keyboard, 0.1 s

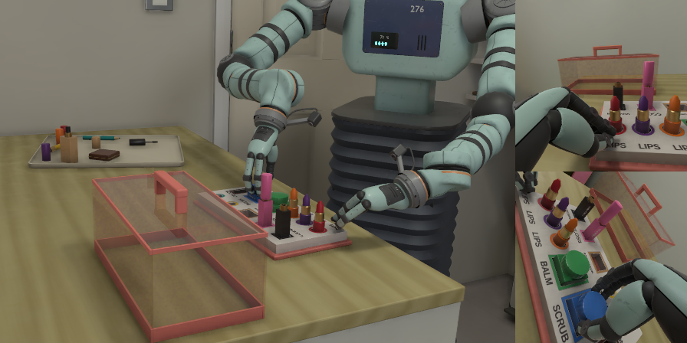R 19 346 1131, 1 100 0, -48 0 -88, 36, tips 13 12 105, 21 60 106, 5 60 105. L 149 354 977, -70 67 25, 53 25 81, 0, tips 10 -34 103, 18 -39 104, 3 -42 105. Base. Camera 1195, 1 27 96, 100 -4 0

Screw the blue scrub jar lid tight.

R> a1 r1 w1 e12 x4 index -1 -2 0 middle 0 4 -1
